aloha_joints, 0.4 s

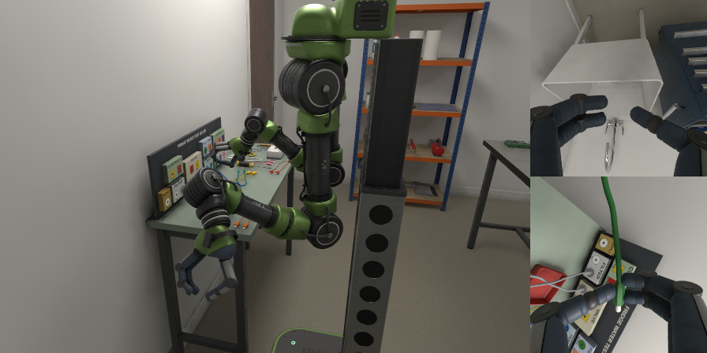R joints -16 -11 142 -18 -108 -22, 486 -142 1105, 85 20 -48, 33 51 80, 6, tips 0 -11 127, 12 11 130, -12 11 130. L joints 36 -13 137 -60 -115 -65, 252 518 1051, 13 59 -80, -98 21 -1, 26, tips 0 22 129, 12 -21 130, -12 -21 130. Torso joints 703. Base. Camera -19 1026 1544, 23 -90 -37, -97 -25 0
[0.622, -0.219, 2.385, -1.039, -2.005, -1.138, 0.21, 0.000, 0.022, 0.129, 0.012, -0.021, 0.130, -0.012, -0.021, 0.130, -0.287, -0.187, 2.487, -0.311, -1.883, -0.385, 0.04, 0.000, -0.011, 0.127, 0.012, 0.011, 0.130, -0.012, 0.011, 0.130, 0.703, 0.000, 0.000, 0.000]

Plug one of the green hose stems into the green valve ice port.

[0.622, -0.219, 2.384, -1.039, -2.005, -1.137, 0.21, 0.000, 0.023, 0.129, 0.012, -0.021, 0.131, -0.012, -0.022, 0.130, -0.312, -0.083, 2.505, -0.555, -1.913, -1.015, 0.00, 0.000, -0.001, 0.121, 0.012, 0.003, 0.125, -0.012, 0.001, 0.125, 0.703, 0.000, 0.000, 0.000]
